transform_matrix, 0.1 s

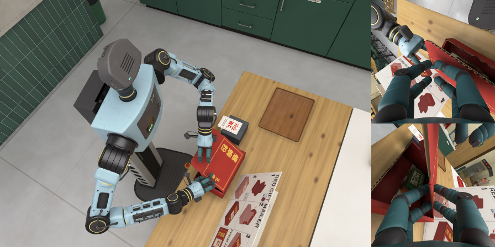R 395 -124 922, 54 75 -38, 65 -8 76, 1, tips 19 -10 129, 19 7 128, -19 6 126, -19 -8 127. L 353 -69 1013, 10 -58 -81, -13 80 -59, 4, tips 19 10 131, 19 -10 131, -19 -10 131, -19 10 131. Base. Camera 500 -453 2088, -23 44 -87, 95 28 -11
right matrix: -0.538 0.649 0.537 0.395 0.651 -0.085 0.755 -0.124 0.535 0.756 -0.377 0.922; gripper: 0.001; thumb: 0.019 -0.010 0.129; index: 0.019 0.007 0.128; middle: -0.019 0.006 0.126; ring: -0.019 -0.008 0.127
left matrix: -0.987 -0.127 0.097 0.353 -0.159 0.798 -0.581 -0.069 -0.003 -0.589 -0.808 1.013; gripper: 0.004; thumb: 0.019 0.010 0.131; index: 0.019 -0.010 0.131; middle: -0.019 -0.010 0.131; ring: -0.019 0.010 0.131
base: 0.000 0.000 0.000

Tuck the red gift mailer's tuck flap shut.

right matrix: -0.536 0.649 0.540 0.395 0.657 -0.081 0.750 -0.124 0.530 0.757 -0.383 0.921; gripper: 0.000; thumb: 0.019 -0.001 0.125; index: 0.019 -0.010 0.120; middle: -0.019 -0.021 0.106; ring: -0.019 0.024 0.099
left matrix: -0.977 -0.163 0.137 0.333 -0.212 0.758 -0.617 -0.067 -0.003 -0.632 -0.775 0.995
